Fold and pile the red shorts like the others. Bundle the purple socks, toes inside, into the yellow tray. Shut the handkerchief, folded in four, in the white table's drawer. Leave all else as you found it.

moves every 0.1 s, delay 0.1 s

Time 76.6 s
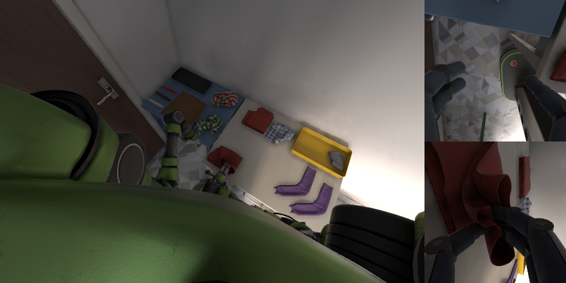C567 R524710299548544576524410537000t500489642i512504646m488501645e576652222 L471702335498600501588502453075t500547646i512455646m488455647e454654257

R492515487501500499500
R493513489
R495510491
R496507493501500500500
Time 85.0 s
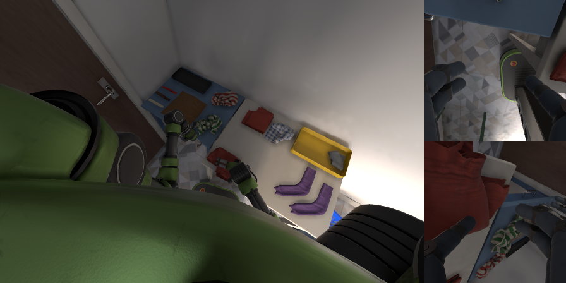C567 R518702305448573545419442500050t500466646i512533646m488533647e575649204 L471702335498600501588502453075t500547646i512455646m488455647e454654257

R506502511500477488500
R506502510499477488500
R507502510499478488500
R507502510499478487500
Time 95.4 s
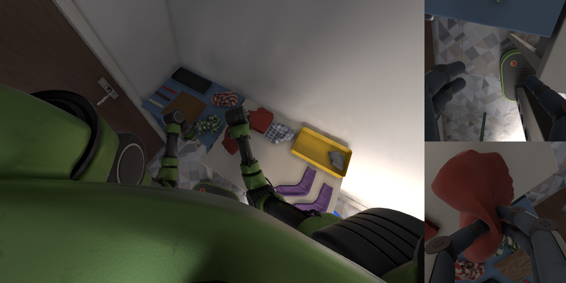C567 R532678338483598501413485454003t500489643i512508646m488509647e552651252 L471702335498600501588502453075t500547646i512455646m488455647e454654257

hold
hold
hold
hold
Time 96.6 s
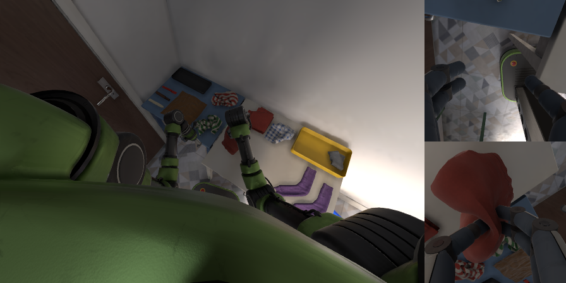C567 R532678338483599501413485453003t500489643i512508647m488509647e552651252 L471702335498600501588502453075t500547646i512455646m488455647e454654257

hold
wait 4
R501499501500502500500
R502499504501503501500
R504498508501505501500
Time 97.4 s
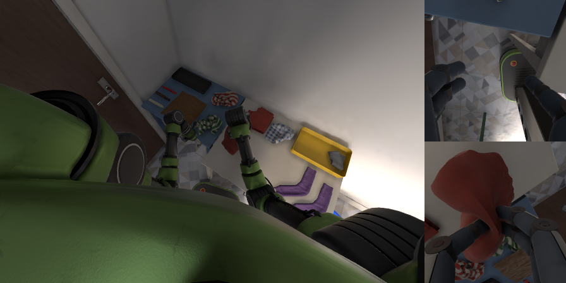C567 R532678338483599501413485454003t500489643i512508647m488509647e552651252 L471702335498600501588502453075t500547646i512455646m488455647e454654257

R505498511501507501500
R506498515501509501500
R508498518501511502500
R510497522502513502500
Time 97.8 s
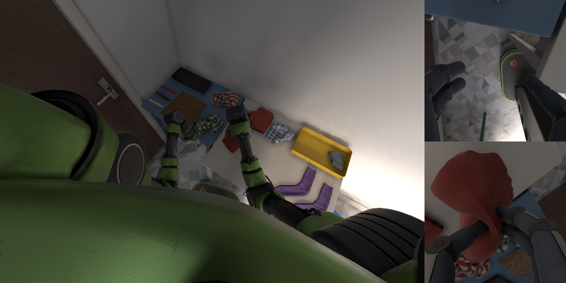C567 R533678341482598503410484459003t500489643i512508647m488509647e552650255 L471702335498600501588502453075t500547646i512455646m488455647e454654257

R512497525502515503500
R513497527502516503500
R514498527502516503500
R515498527502516502500
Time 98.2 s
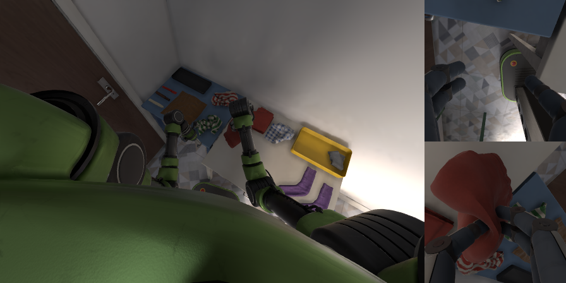C567 R536677349480598507405482473003t500489643i512508647m488509647e552648261 L471702335498600501588502453075t500547646i512455646m488455647e454654257

R516498527502516502500
R517498526502516502500
R518498526502516503500
R519499525502517503500
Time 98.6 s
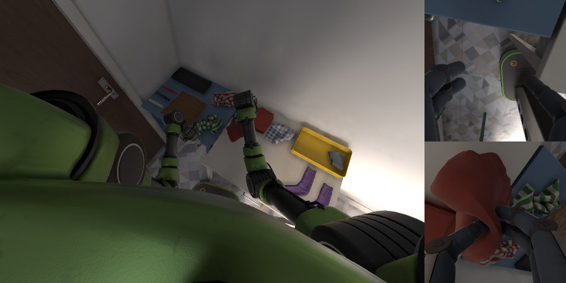C567 R541677358479597512403480490003t500489643i512508647m488509647e552645268 L471702335498600501588502453075t500547646i512455646m488455647e454654256

R520498524502516503500
R522499523502516503500
R524499523501515503500
R525499524500514504500
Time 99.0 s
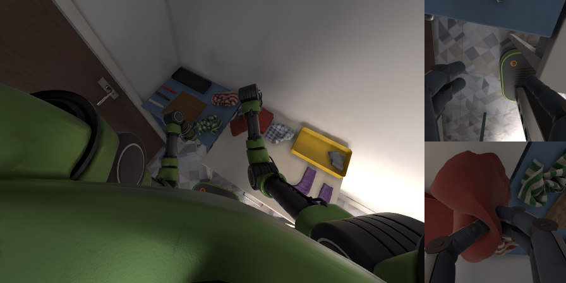C567 R547677366478596518403477506003t500489643i512508647m488509647e553642275 L471702335498600501588502453075t500547646i512455646m488455647e454654256

R525499524499513505500
R525499524498512505500
R526499524498512505500
R526500524498512505500
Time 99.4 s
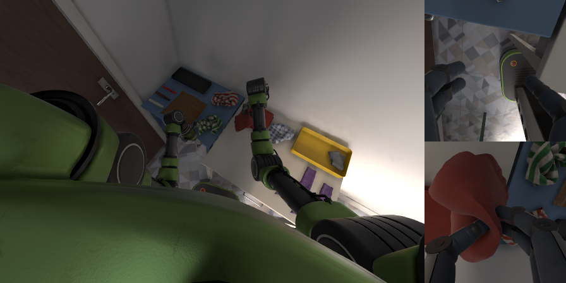C567 R555677374476595520406472521003t500489643i512508647m488509647e556638282 L471702335498600501588502453075t500547646i512455646m488455647e454654256

R527500525498512505500
R528500525498512505500
R528500525498512505500
R527500524498511505500
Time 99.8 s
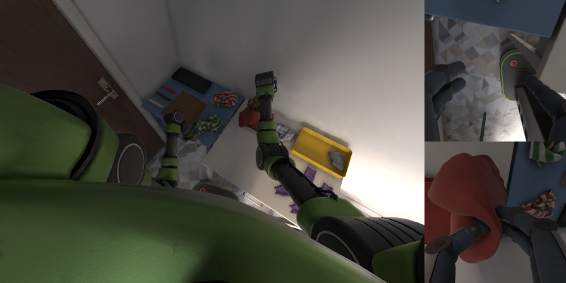C567 R563678383474594521411468533002t500489643i512508647m488509647e560631291 L470702335498600501588502453075t500547646i512455646m488455647e454654256

R524500522499510504500
R521500519499509504500
R517500516499508503500
R514499512499506502500
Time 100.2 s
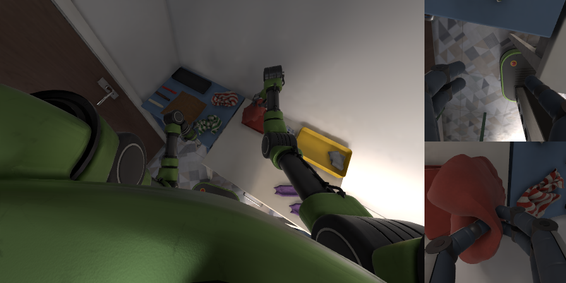C567 R568683389472593523418464546002t500489643i512508647m488509647e560628298 L466707335498600501587502451075t500547646i512455646m488455647e448658257

R510499509500505502500
R507499505500503501500
hold
hold
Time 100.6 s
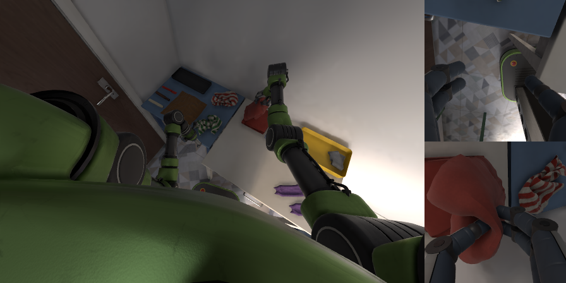C567 R571683392471593523422463551002t500489643i512508647m488509647e563623302 L466707335498600501587502451075t500547646i512455646m488455647e448658257

hold
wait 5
R498499500500500501500
R496499501501500501500
R493498503502500502500
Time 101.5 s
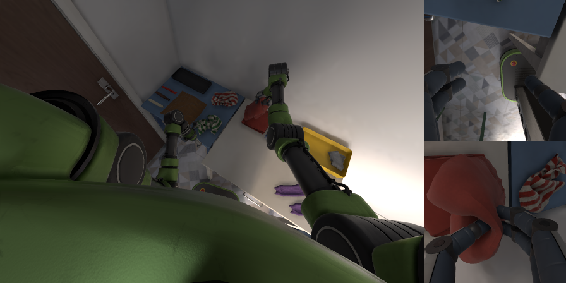C567 R572683393471593524422463551002t500489643i512508647m488509647e563622303 L466707335498600501587502451075t500547646i512455646m488455647e448658257

R491499504502500503500
R490499506503500504500
R488499507503500505500
R487499508504500505500
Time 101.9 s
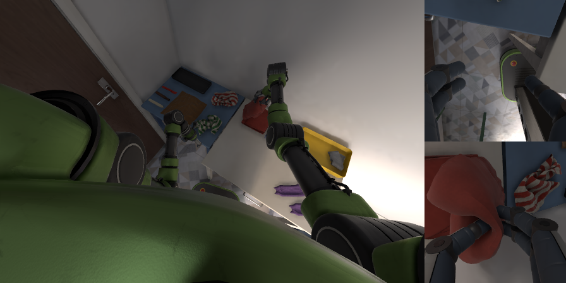C567 R569683394468591525423460550002t500489643i512508647m488509647e562621303 L466707335498600501587502451075t500547646i512455646m488455647e448658257

R487500509505501506500
R487500508505501506500
R489501508506501507500
R491501506506500507500
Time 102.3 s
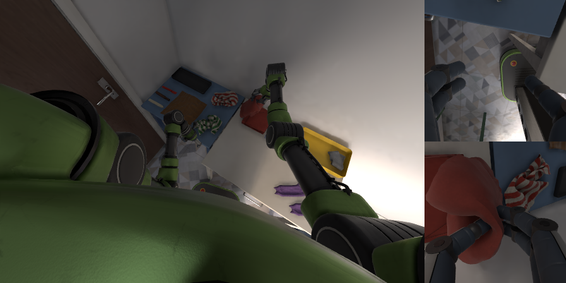C567 R565683398463588530426453548002t500490643i512508647m488509647e562621304 L466707335498600501587502451075t500547646i512455646m488455647e448658257

R493501504506500507500
R496501502505500507500
R498503500505500507500
R500506499504500507500
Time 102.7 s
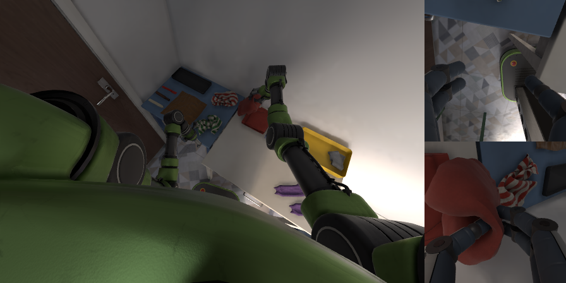C567 R562684400457583535430445545002t500490643i512508647m488509647e563622302 L466707335498600501587502451075t500547646i512455646m488455647e448658257

R501510499504500506500
R502514499504500506500
R503517498503500506500
R505518497503499506500
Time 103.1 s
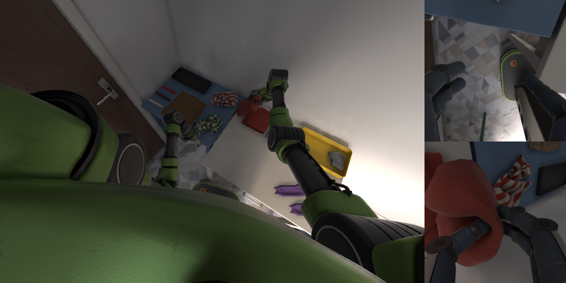C567 R562687400451578538434438542002t500490643i512508647m488509647e564624301 L466707335498600501587502451075t500547646i512455646m488455647e448658257

R506517496503499506500
R507516495502499505500t500524486
R508516494502500505500
R510515493501500504500
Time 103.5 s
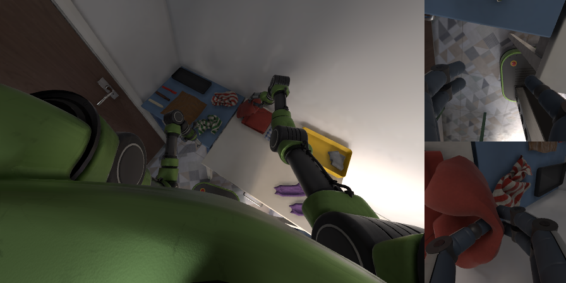C567 R564692400446574540438433540002t500490643i512509647m488509647e567624300 L466707335498600501587502451075t500547646i512455646m488455647e448658257

R512514492501500504500
R514513491501500504500
R516513489501500504500
R516512488501500503500
